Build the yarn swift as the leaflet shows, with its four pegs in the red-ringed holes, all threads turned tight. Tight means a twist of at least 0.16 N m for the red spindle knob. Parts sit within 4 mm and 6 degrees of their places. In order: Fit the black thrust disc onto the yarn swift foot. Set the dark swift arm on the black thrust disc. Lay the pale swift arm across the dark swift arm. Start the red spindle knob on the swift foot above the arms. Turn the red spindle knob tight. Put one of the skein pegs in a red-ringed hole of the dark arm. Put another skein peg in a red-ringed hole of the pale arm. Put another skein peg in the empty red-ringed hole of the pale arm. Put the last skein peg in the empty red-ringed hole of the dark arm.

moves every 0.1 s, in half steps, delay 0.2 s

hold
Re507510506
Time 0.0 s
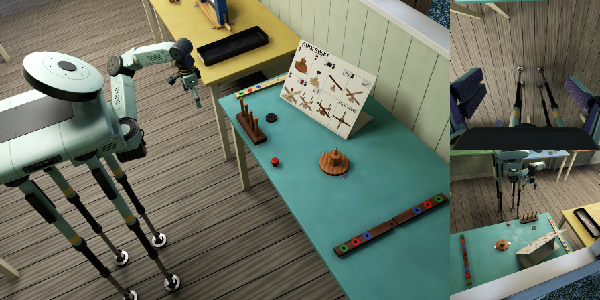C549 R430763554500600500538500407120e352737585

Re516524513
hold
hold
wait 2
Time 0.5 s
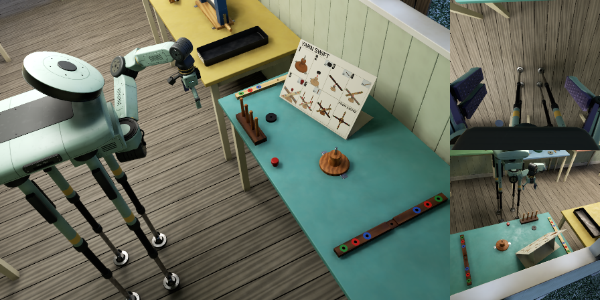C549 R430763554500600500538500407120e354740586

B501498501
B503495504
B506491507
B508487509
B511482512
B513479515
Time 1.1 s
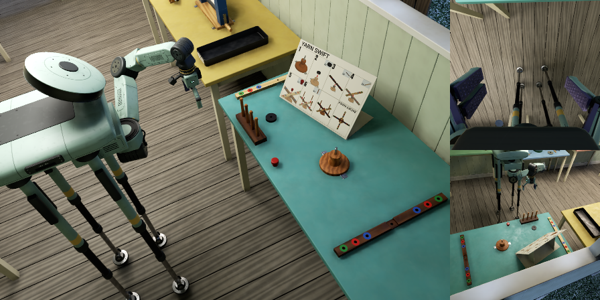C549 R432763553500600500539500408120e356740585

B515475517
B518472520
B520469522
B521467524
B523463526
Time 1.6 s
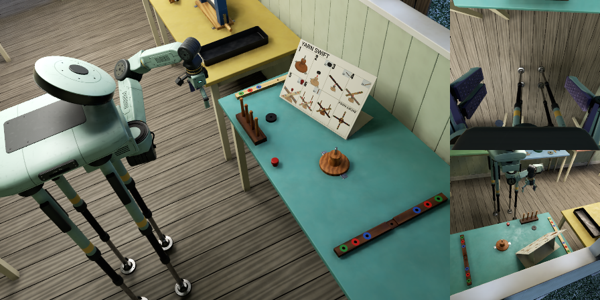C549 R440763552500600500545500411120e362740578

B525461528
B526460528
B527457530
B528456531
B529455532
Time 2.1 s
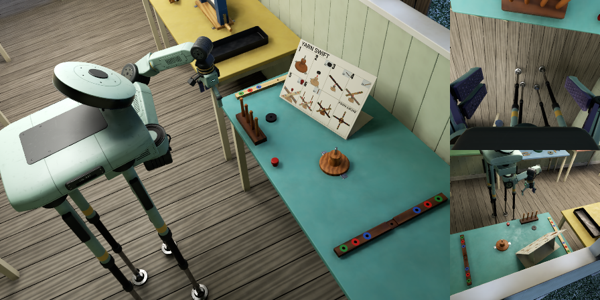C549 R452763551500600500554500416120e372740569

B529455532
B529455532
B529456532
B529456532
B528457531
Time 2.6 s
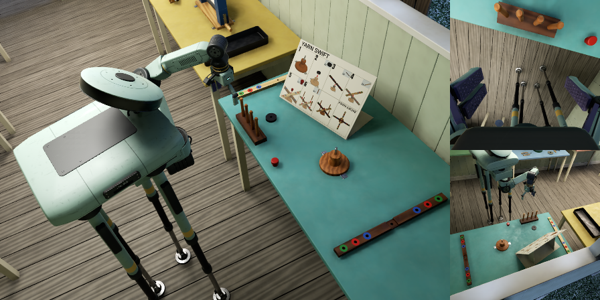C549 R467763552500600500564500423120e385740561

B527458530
B526459529
B524461528
B523464526
B521467524
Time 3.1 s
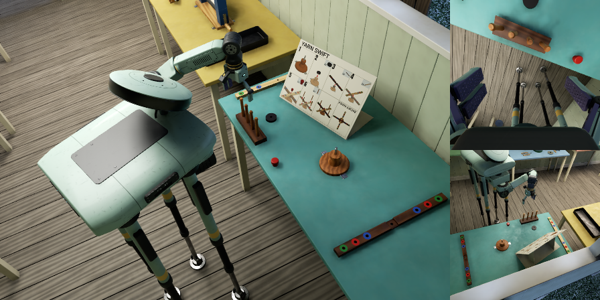C549 R480763554500600500572500430120e398740554

B519469522
B518472520
B516475517
B513479515
B510482513
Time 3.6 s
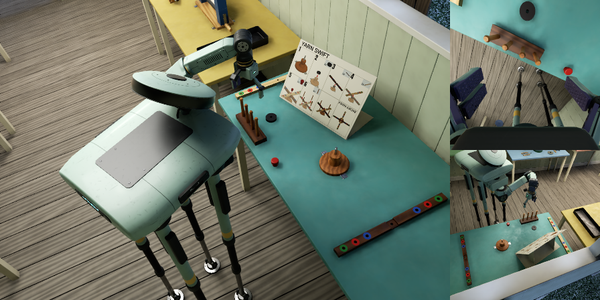C549 R490763556500600500577500436120e408740550

B508487509
B506491506
B503495503
hold
hold
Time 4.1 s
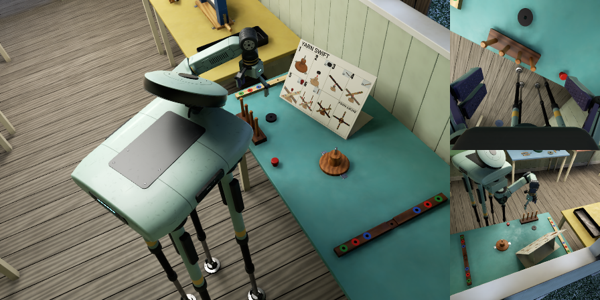C549 R493763558500600500579500438120e412740548

hold
hold
hold
R510524512500498500460
R519550528500494500460
R526574540500492500460
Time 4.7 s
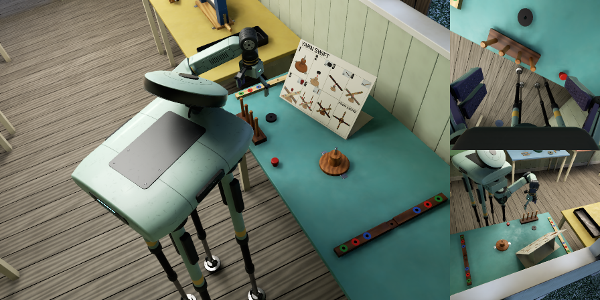C549 R493763558500600500579500439120e412741549

R531586547500490500460
R533590548500490500500e515532524
R535594550502490500500
R531594547502490498500
R531596547502490498500
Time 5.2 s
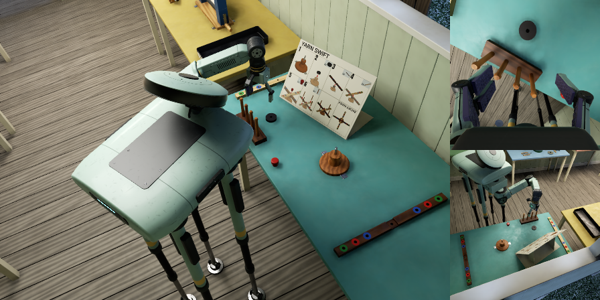C549 R501784569499600499584500445088e416749556

R528598543502490498500
R525598538502490498500
R515580526500492498500
R510560512500494500500
R505532505
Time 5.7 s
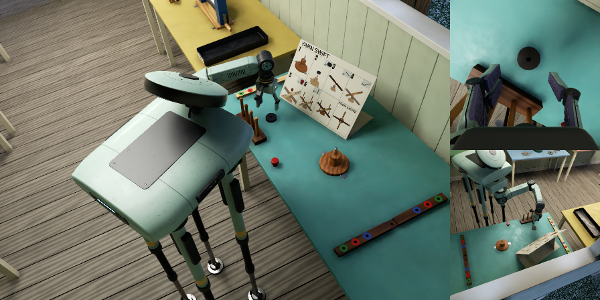C549 R508809580500600500588500453077e421761561

R502512500
hold
hold
R503518495
R507534487
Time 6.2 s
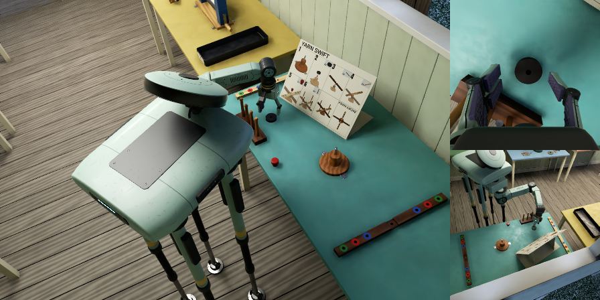C549 R509815581499600500589500454077e421763562

R506540489500500498500
R503532496
R498520500
hold
hold
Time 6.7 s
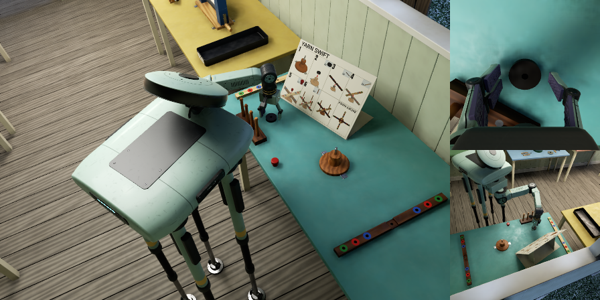C549 R510823579500600500589500454077e421767562

R500498500500500500464
hold
hold
hold
hold
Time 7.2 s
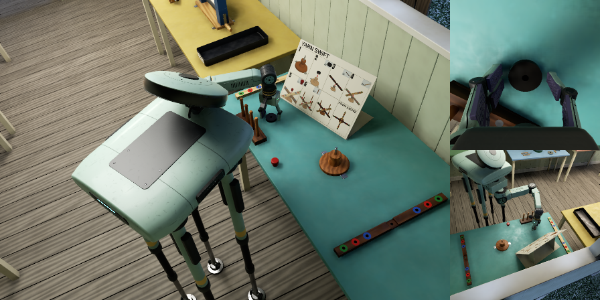C549 R510823579500600500589500454064e421766562

hold
hold
hold
hold
hold
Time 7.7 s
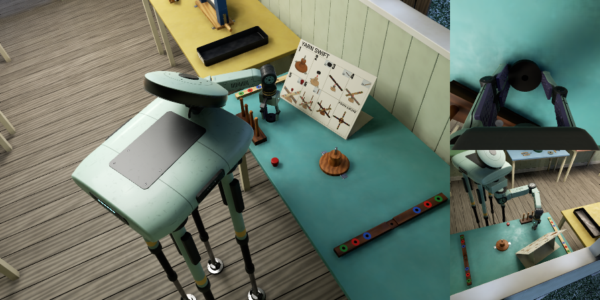C549 R510823579500600500589500454052e421766562

hold
hold
R502474498
R508446491500504500500
R524426472502510500500
R541422451500514500500
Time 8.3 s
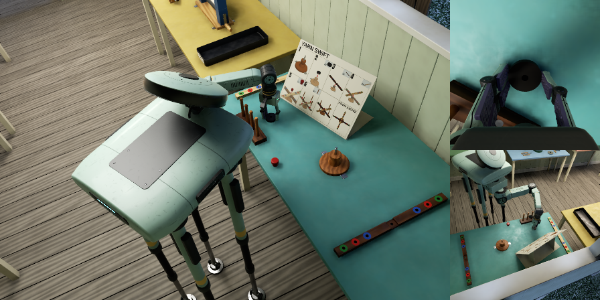C549 R510820579500600500589500454052e421764562

R555428434500516502500
R560440427500516502500
R567450422500516500500
R570456419498516500500
R569462416498516500500
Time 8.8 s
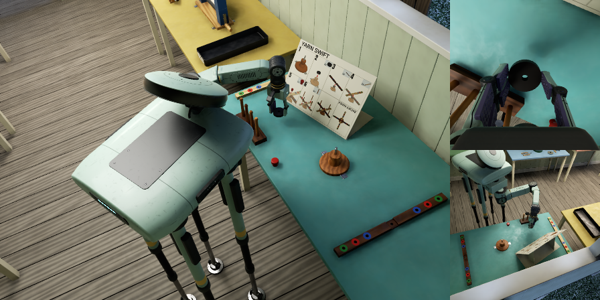C549 R522802564500600501582501443052e435753565

R571466415498518500500e583464505
R573472415498518500500
R573476415498516500500
R571482415500516498500
R573484413500516498500
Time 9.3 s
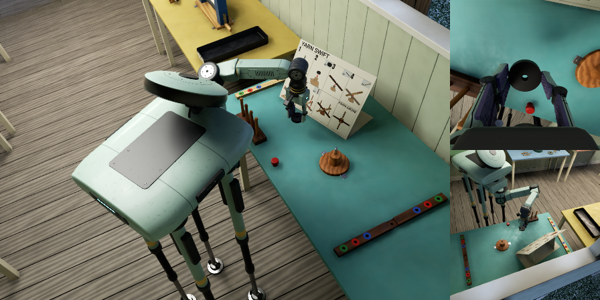C549 R541793541499600500572501431052e458744566

R574490411500516498500
R576494410498516500500
R573502413498516500500
R571508417498516498500
R555516434500512498500e576514477
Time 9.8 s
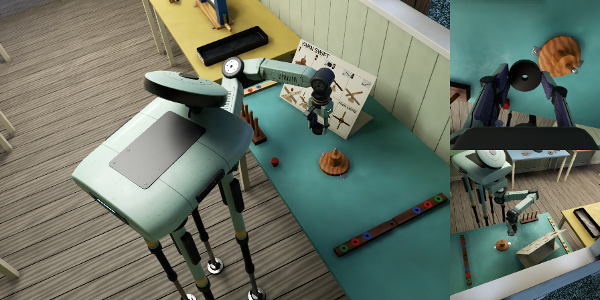C549 R560790518499600500562501421052e485740561

R538520455500510498500e558528488
R521514478e533528497
hold
hold
R498500500
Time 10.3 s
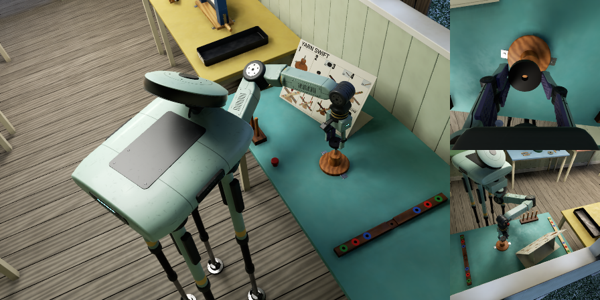C549 R571793505500600500554500416052e498745557

hold
R501502496
R502504492
R500506490
R500504488
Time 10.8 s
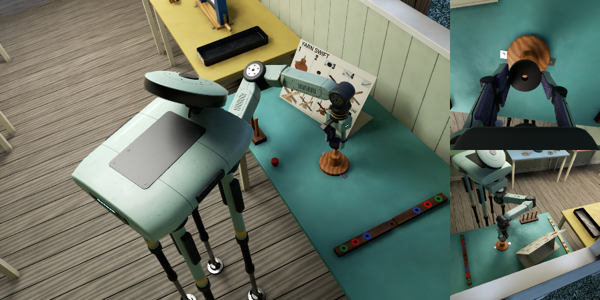C549 R571793504500600500554500416052e499745557

R500504490
R501508494
R500512500
R500512500
R500510500
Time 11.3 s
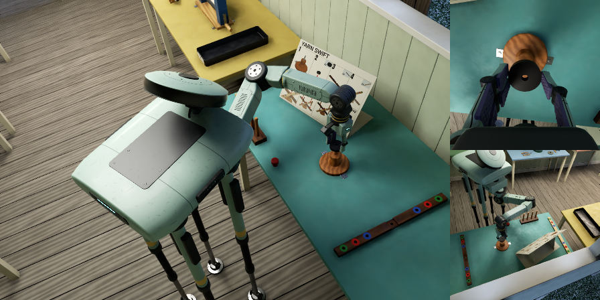C549 R571795502500600500554500416052e500745557

R500510500
R500512502
R500512500
R500512500
R500512500
